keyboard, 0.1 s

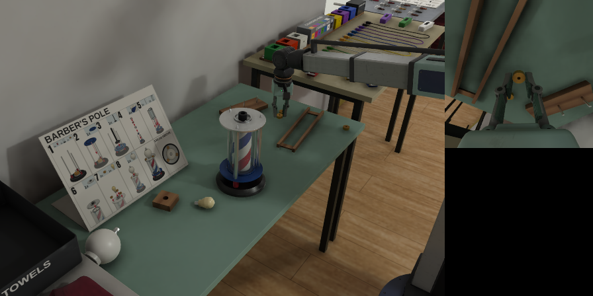R 227 830 1470, 0 100 1, -100 0 -8, 25. Base. Camera 893, 0 56 83, 100 0 0

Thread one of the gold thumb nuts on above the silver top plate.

> a6 r14 s17 q3 x12
